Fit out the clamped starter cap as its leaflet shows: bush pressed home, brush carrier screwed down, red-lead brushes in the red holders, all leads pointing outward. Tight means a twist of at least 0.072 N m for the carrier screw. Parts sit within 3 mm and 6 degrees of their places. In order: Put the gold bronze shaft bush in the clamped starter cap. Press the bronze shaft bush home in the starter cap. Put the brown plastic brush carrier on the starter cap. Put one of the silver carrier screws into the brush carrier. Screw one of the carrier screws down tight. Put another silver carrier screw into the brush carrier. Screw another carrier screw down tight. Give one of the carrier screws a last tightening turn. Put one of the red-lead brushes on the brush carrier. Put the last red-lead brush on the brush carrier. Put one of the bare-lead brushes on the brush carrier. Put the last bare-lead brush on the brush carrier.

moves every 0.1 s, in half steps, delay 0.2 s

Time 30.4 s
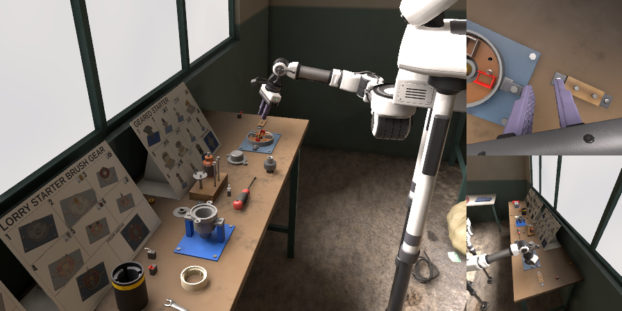C528 R524685687471595505462484591022e626641654

R501524542500448466500
R501516523499468479500
R501508509501488492500
R501502503
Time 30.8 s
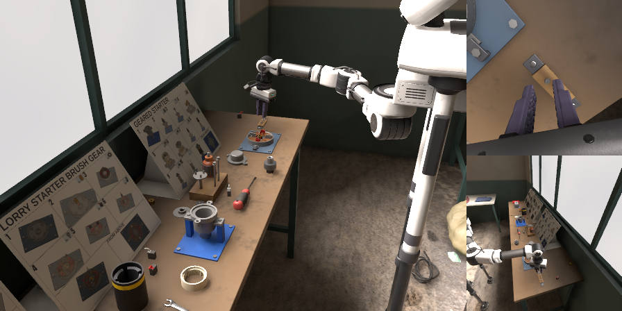C528 R525690699496600500427498568022e605636653

hold
R500504500
R500514500
R500526500
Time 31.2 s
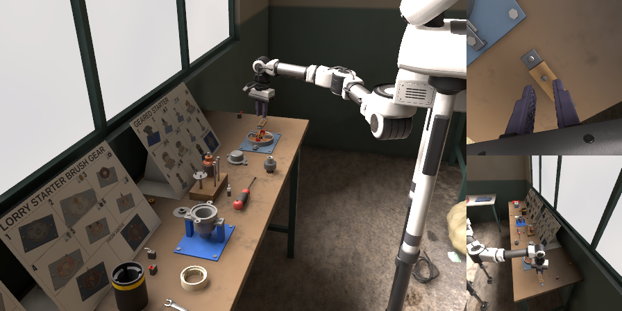C528 R525690700500600500423500564022e602636652

R500530500
R501528498
R501522498
R500516500
